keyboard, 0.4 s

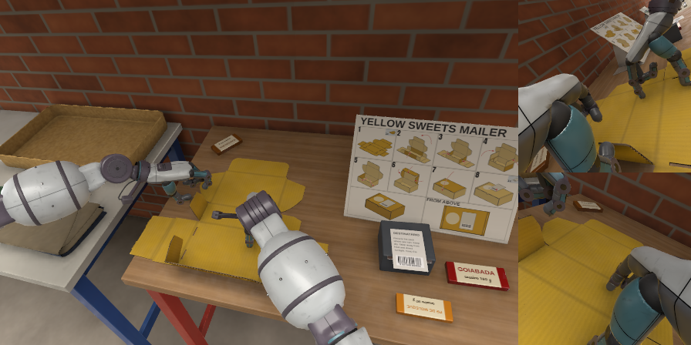R -120 813 609, -20 98 3, 18 0 98, 58, tips 20 4 153, 21 111 155, 9 54 91. L -285 756 710, 34 94 11, -89 35 -29, 23, tips 26 -29 132, 25 -91 135, 9 -55 93. Base. Camera 835, -9 69 71, 99 12 0

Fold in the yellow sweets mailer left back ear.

L> d21 r2 s7 z5 thumb -3 3 1
